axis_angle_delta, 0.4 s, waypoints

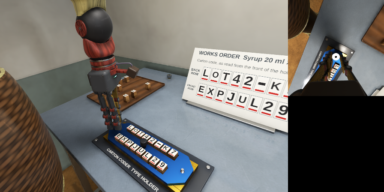R 315 -210 67, 0 0 -100, 99 11 0, 26. Base. Camera -24 -451 370, 81 33 -49, 32 -94 -9

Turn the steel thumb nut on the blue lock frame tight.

position: -0.1 0.1 0.0; rotation: 0.00 0.00 -1.00 47.3; gripper: 0.0
base: 0.0 0.0 0.0
